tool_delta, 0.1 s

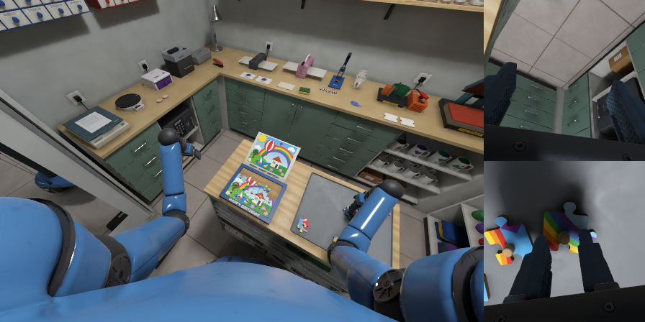R 553 772 272, 0 100 0, -95 0 31, 30. L -269 654 515, 4 94 34, -99 0 12, 94. Base. Camera 822, 0 81 59, 100 0 0

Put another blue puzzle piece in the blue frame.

R499500508 L500500500 B500500500
